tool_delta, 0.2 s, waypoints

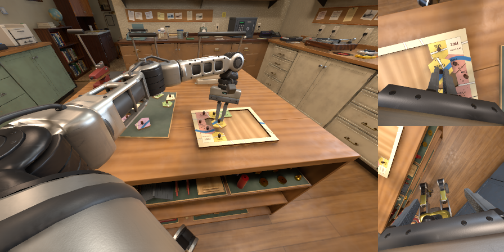R 285 66 29, 0 100 0, 78 0 -62, 110. L 129 321 422, -9 96 -25, -94 0 34, 10. Base. Head 38 41. Camera 398, 0 66 75, 100 0 0

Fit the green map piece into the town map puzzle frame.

R500500500 L492490505501500499490 B500500500
